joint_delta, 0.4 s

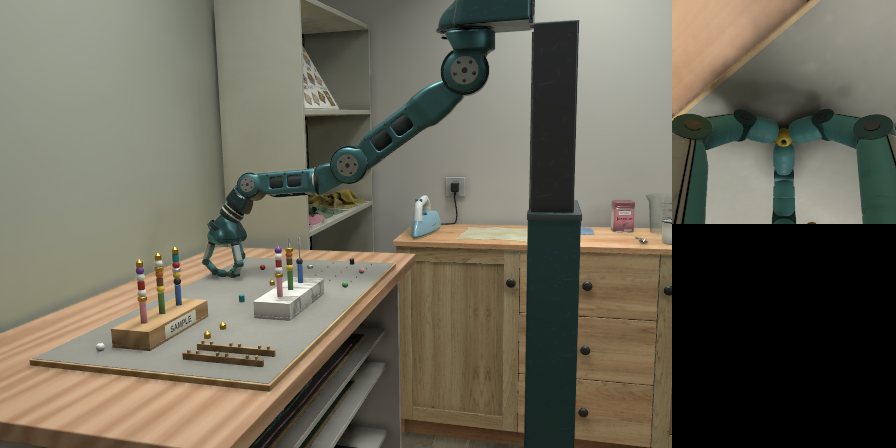R joints -5 47 39 16 -49 155, 673 73 11, 0 0 -100, -92 -40 0, 12, tips 0 -14 137, 12 7 137, -12 7 137. Torso joints 729. Base. Camera -104 1545 405, 31 -94 -16, -95 -31 -3

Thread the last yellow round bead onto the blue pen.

R500501494501504498488t500504496i493496494m507496494 B500500500
